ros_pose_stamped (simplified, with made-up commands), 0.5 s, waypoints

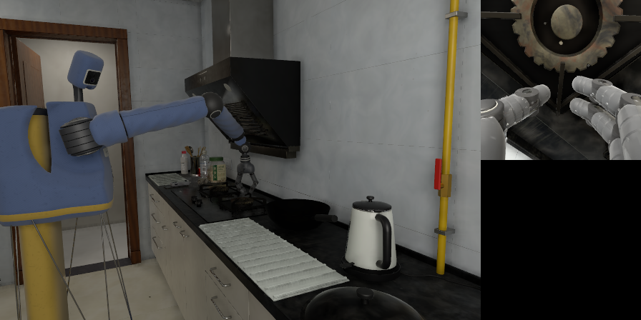R 931 157 77, 7 7 -99, -74 68 -1, 26, tips 0 -25 176, 15 23 178, -15 23 178. Base. Camera 190 -1662 496, 36 93 -12, 93 -36 -2
pose: {position: {x: 0.9313, y: 0.1574, z: 0.0771}, orientation: {x: -0.402, y: 0.914, z: 0.018, w: 0.048}}
gripper: {position: 0.0257}
thumb: {thumb_x: 0.0000, thumb_y: -0.0249, thumb_z: 0.1764}
index: {index_x: 0.0152, index_y: 0.0234, index_z: 0.1781}
middle: {middle_x: -0.0152, middle_y: 0.0231, middle_z: 0.1779}
base: {forward: 0.0000, left: 0.0000, turn_left: 0.000}

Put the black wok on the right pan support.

pose: {position: {x: 0.8931, y: 0.1530, z: 0.1131}, orientation: {x: -0.387, y: 0.910, z: 0.054, w: 0.136}}
gripper: {position: 0.0267}
thumb: {thumb_x: 0.0000, thumb_y: -0.0250, thumb_z: 0.1764}
index: {index_x: 0.0152, index_y: 0.0238, index_z: 0.1781}
middle: {middle_x: -0.0152, middle_y: 0.0234, middle_z: 0.1780}
base: {forward: -0.0001, left: -0.0005, turn_left: 0.000}
